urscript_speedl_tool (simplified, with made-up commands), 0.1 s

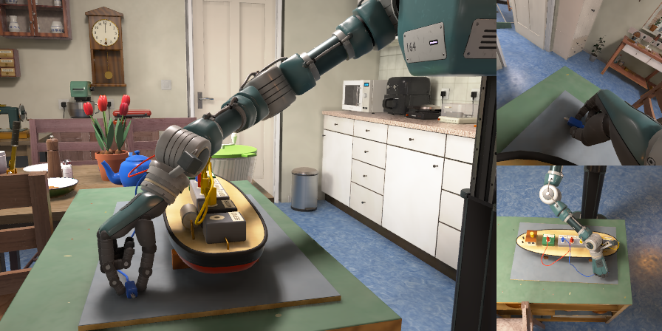R -177 291 575, 10 97 -23, -92 0 -40, 6, tips 15 32 125, 16 61 126, 6 43 74, -10 40 66, -22 39 59. Camera 1136, 0 19 98, 100 0 0

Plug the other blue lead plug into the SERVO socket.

speedl(in_tool([0.000, 0.000, 0.000, 0.00, 0.00, 0.00]), a=5)
rq_move(255)
set_thumb([0.001, -0.014, -0.001])
set_index([0.000, 0.000, 0.000])
set_middle([0.000, 0.000, 0.000])
set_ring([0.000, 0.000, 0.000])
set_little([0.000, 0.000, 0.000])
